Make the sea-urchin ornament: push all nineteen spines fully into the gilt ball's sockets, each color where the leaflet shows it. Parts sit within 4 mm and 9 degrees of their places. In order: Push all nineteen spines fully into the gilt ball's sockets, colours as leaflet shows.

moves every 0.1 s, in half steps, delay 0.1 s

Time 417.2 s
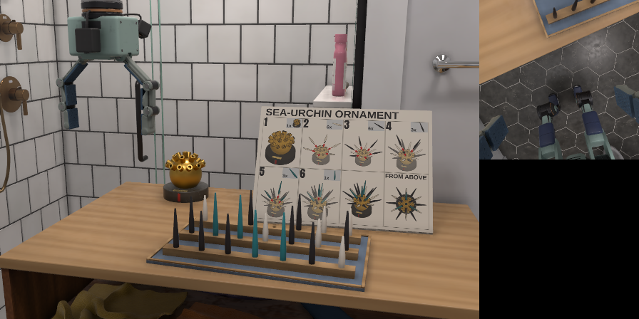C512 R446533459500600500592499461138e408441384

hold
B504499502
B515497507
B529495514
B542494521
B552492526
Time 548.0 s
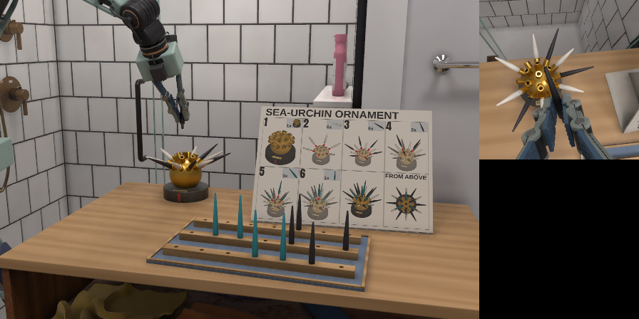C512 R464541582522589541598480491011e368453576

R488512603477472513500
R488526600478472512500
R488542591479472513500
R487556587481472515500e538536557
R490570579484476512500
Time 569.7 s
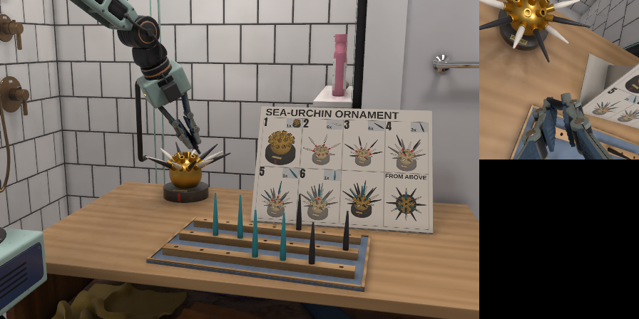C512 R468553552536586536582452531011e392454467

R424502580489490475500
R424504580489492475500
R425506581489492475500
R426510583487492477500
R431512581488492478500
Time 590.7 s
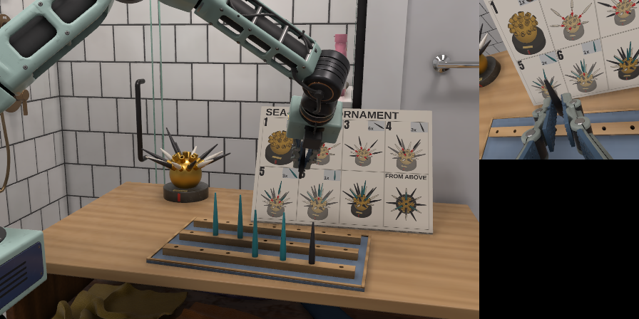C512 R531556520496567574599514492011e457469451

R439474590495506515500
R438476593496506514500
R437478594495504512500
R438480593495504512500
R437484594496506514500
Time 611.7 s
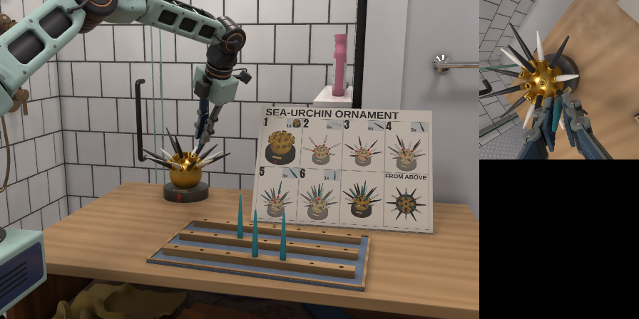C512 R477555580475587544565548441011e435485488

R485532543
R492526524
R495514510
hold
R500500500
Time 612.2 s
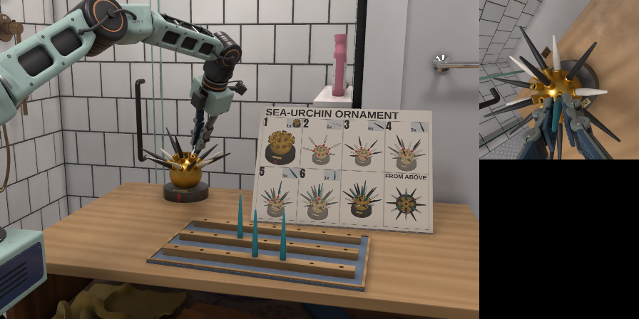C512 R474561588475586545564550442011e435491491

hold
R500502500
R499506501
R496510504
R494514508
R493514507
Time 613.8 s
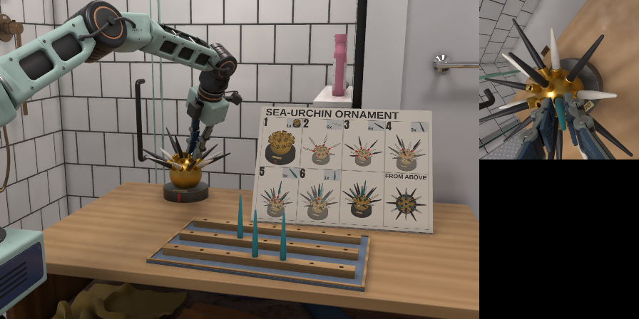C512 R472568591474586545564550441020e435494493

R503496497
R506486492
R510472481501500499506
R516460464
R520456447500498497500
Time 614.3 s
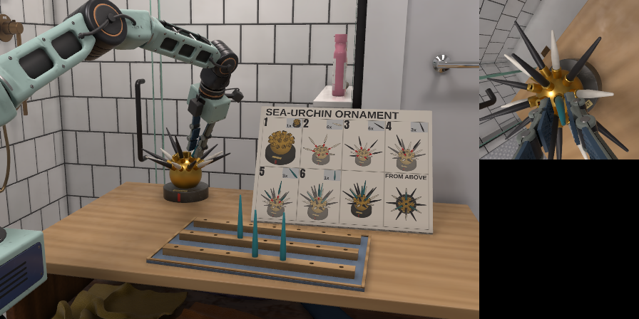C512 R473564588475585546564550442025e434488490

R526462428495494494500
R530468411491490490500
R532474398488488487500e483448469
R531482397485486486500e482458474
R531492394485484486500
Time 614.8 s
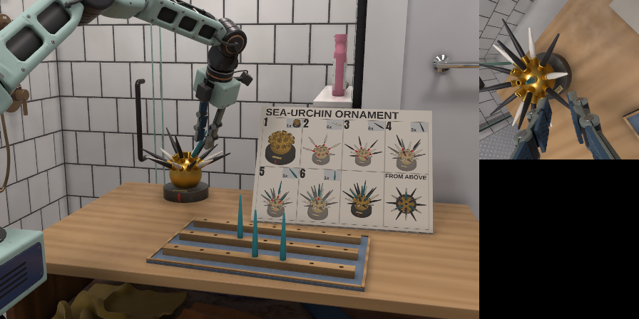C512 R481555565479590539572541444026e431474481

R531502394485484486500
R533506393482484486500
R533510393482484486500
R534514391484484488500
R534514394484484488500
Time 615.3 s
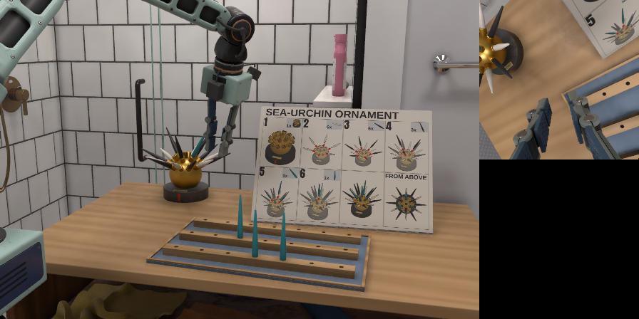C512 R490556537487596525584524451026e429465473

R531516397484484488500e492484485
R531518397482484489500
R532518395482484489500
R532520395482484489500
R532520395483484491500
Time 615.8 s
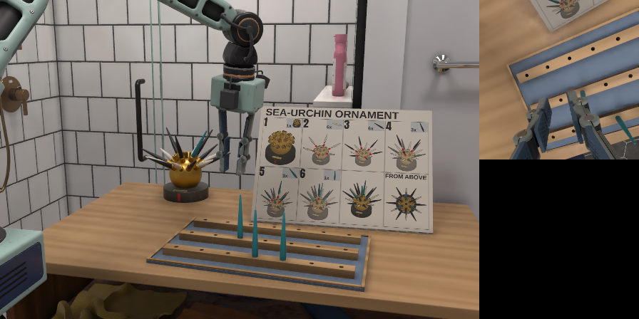C512 R499561508495599510592508462026e428460468

R531518400485486492500
R527516411489492494500
R522514426494496497500
R516510443
R512508460
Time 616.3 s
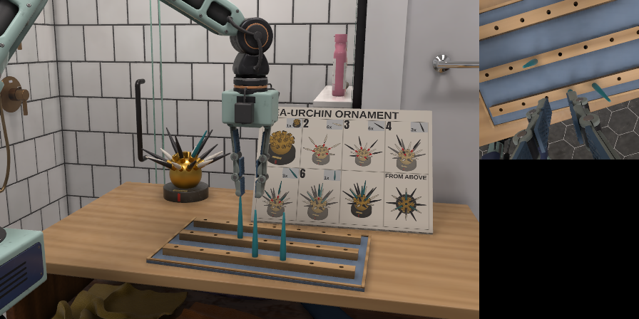C512 R507565485500600501595501470026e431458462

R507504481
hold
R500500500
hold
R500502500
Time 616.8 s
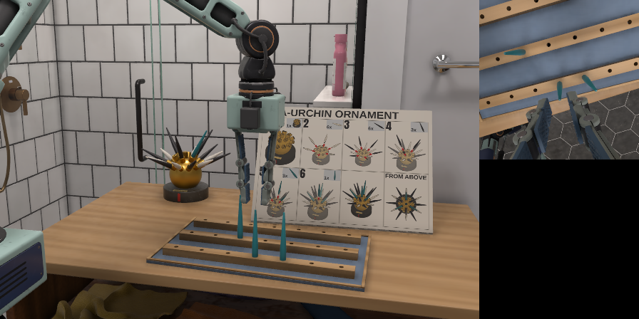C512 R508566481500600501595500470026e432458462

R500514500
R500530500e503512516
R499550499497500500500
R499564499
R501568499
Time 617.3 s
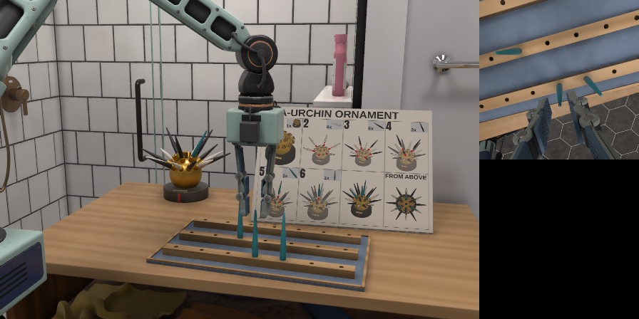C512 R508576481500600499595500470026e434462466

R501566499
R499556499
R499546499501500499494
R500534500
R500522500500500500500
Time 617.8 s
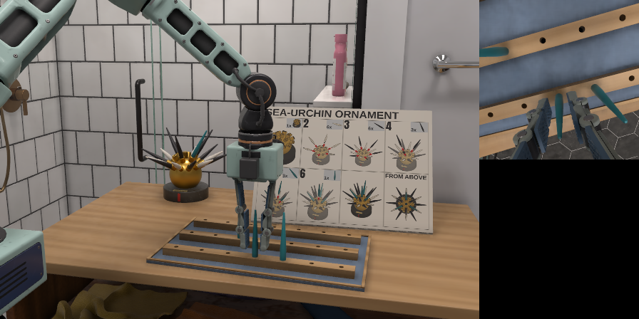C512 R508590481500600500595500470020e439468469

R500510500
hold
R500500500
R500500500500500500480
hold
hold
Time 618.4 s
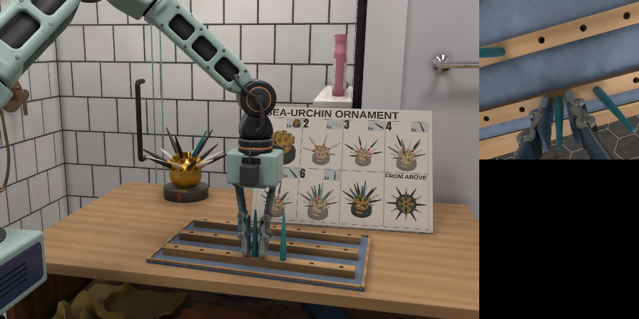C512 R508592481500600499595500470017e440468469

hold
hold
hold
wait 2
R500486500
R500468500
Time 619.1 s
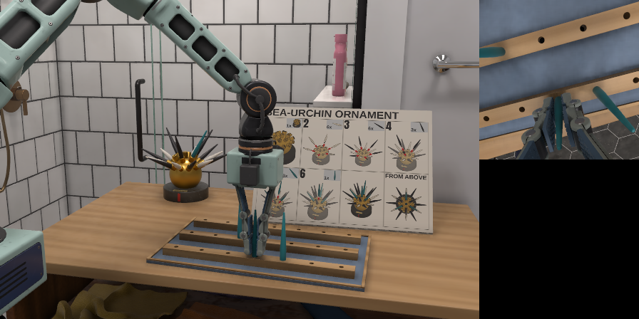C512 R508591481499600499595500470011e440468469

R500448500
R498432504
R492418512
R484408528e457468488
R472414547500498500500e451472493
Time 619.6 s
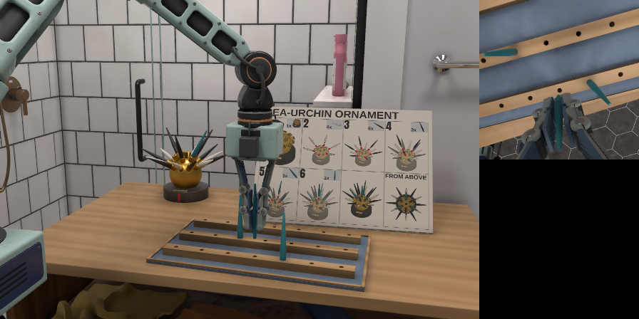C512 R507574482500600500595500470011e432460465

R461426565500494497500e448476493
R454440574502488493500e445476493
R449448581502484490500
R448458582502480487500
R447466585502478487500
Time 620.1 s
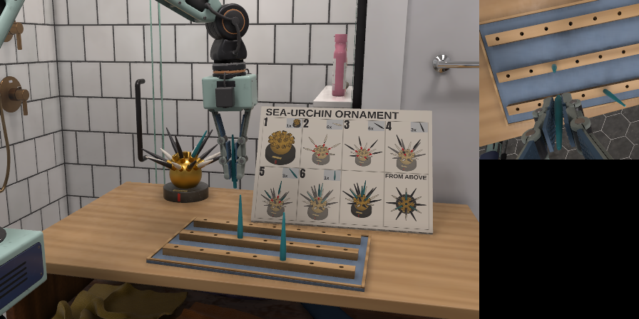C512 R495556501507600501598494479011e417453463

R444470591504478486500
R444474591504480486500
R443476592501480486500
R443480589501478486500
R441486590501478486500
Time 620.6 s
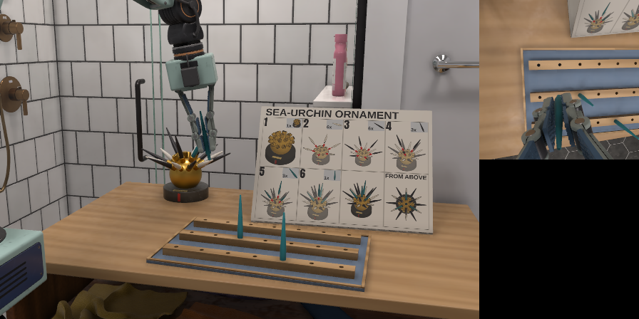C512 R480548524519598505598481499011e406452464

R441486590501480486500
R444488593499480484500
R443490595499478484500
R446492592499480484500e460528539
R446494592498480483500
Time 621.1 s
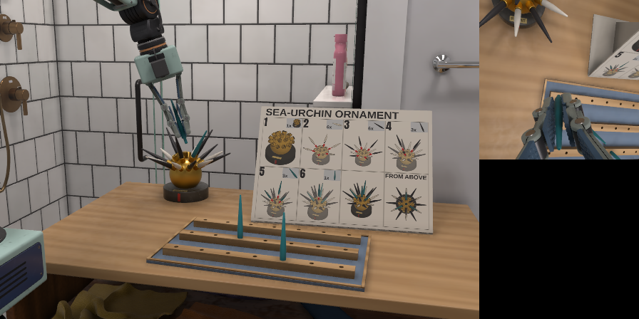C512 R464545549531594509593467518011e396458472

R447500594497480484500
R451504595497480484500
R455510597497480484500
R457516598497480484500
R468530596498484486500
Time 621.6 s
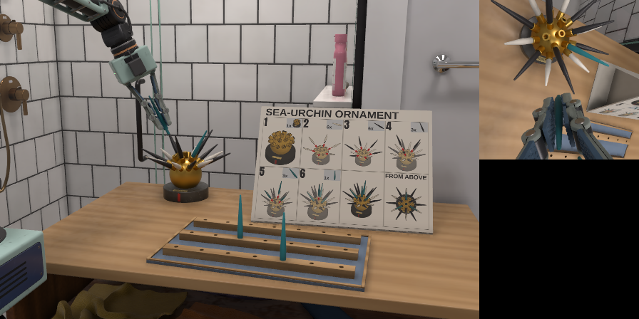C512 R451546575543589512582455535011e389472487

R481542587499488490500
R499552568500492494500
R512554546
R517546525
R518534511
